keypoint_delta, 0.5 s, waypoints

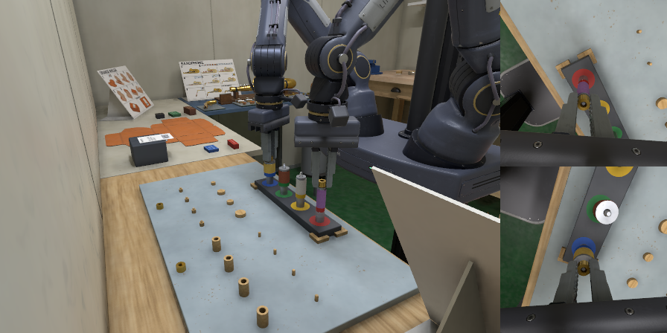R 41 263 738, 0 100 0, -62 0 -78, 14. L 131 250 548, 0 100 0, -99 0 11, 14. Base. Camera 1174, -1 37 93, 100 3 0

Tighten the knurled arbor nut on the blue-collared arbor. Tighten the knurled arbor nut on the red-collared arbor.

R500500501498499468501499530 L500501500528499515474499484 B500500500
